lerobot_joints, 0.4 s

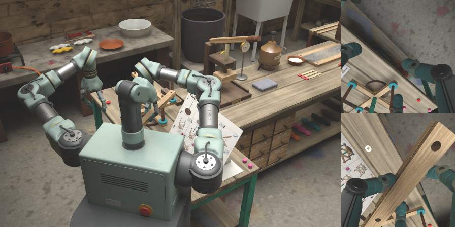R joints 102 -5 -89 77 -115 113 145, 464 124 1082, -1 1 -100, 17 98 0, 56, tips 0 -12 146, 38 29 146, -38 29 147. L joints 94 59 -76 94 -138 137 109, 487 391 1091, -1 0 -100, -57 82 0, 82, tips 0 15 147, 56 -33 147, -57 -33 146. Torso joints 402. Base. Camera -716 -328 1959, 79 23 -56, 28 -96 -1
{"right_j1.pos": 101.8, "right_j2.pos": -5.2, "right_j3.pos": -88.6, "right_j4.pos": 76.6, "right_j5.pos": -115.4, "right_j6.pos": 113.0, "right_j7.pos": 145.2, "right_grip.pos": 40, "right_thumb_x.pos": 0.0, "right_thumb_y.pos": -12.3, "right_thumb_z.pos": 145.7, "right_index_x.pos": 38.3, "right_index_y.pos": 28.9, "right_index_z.pos": 146.3, "right_middle_x.pos": -38.4, "right_middle_y.pos": 28.7, "right_middle_z.pos": 146.5, "left_j1.pos": 94.3, "left_j2.pos": 59.5, "left_j3.pos": -76.5, "left_j4.pos": 94.4, "left_j5.pos": -138.0, "left_j6.pos": 136.7, "left_j7.pos": 108.6, "left_grip.pos": 57, "left_thumb_x.pos": 0.0, "left_thumb_y.pos": 15.3, "left_thumb_z.pos": 146.6, "left_index_x.pos": 56.4, "left_index_y.pos": -32.8, "left_index_z.pos": 146.5, "left_middle_x.pos": -56.8, "left_middle_y.pos": -33.1, "left_middle_z.pos": 146.5, "t1.pos": 402.1, "forward.pos": 0.0, "left.pos": 0.0, "turn_left.pos": 0.0}

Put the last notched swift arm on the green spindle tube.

{"right_j1.pos": 101.9, "right_j2.pos": -4.8, "right_j3.pos": -88.4, "right_j4.pos": 77.4, "right_j5.pos": -115.5, "right_j6.pos": 113.0, "right_j7.pos": 145.7, "right_grip.pos": 29, "right_thumb_x.pos": 0.0, "right_thumb_y.pos": -1.1, "right_thumb_z.pos": 140.5, "right_index_x.pos": 38.2, "right_index_y.pos": 21.9, "right_index_z.pos": 146.2, "right_middle_x.pos": -37.7, "right_middle_y.pos": 22.2, "right_middle_z.pos": 146.4, "left_j1.pos": 94.4, "left_j2.pos": 59.5, "left_j3.pos": -76.4, "left_j4.pos": 94.9, "left_j5.pos": -138.1, "left_j6.pos": 136.9, "left_j7.pos": 108.9, "left_grip.pos": 57, "left_thumb_x.pos": 0.0, "left_thumb_y.pos": 16.2, "left_thumb_z.pos": 147.4, "left_index_x.pos": 56.5, "left_index_y.pos": -33.3, "left_index_z.pos": 147.1, "left_middle_x.pos": -56.4, "left_middle_y.pos": -33.4, "left_middle_z.pos": 146.7, "t1.pos": 402.1, "forward.pos": 5.4, "left.pos": 46.3, "turn_left.pos": -5.4}
